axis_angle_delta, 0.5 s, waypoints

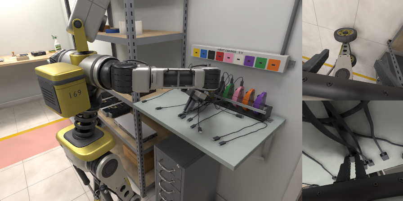R 441 -250 935, -43 25 -87, -50 -87 0, 12. L 145 336 523, -23 -31 -92, 96 -24 -16, 110. Base. Camera -333 -665 1408, 68 59 -43, 64 -77 -3

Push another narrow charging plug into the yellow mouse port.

right position: 7.7 -1.2 9.5; rotation: -0.22 -0.96 0.15 34.3; gripper: 0.0
left position: 0.0 0.0 0.0
base: 0.0 0.0 0.0
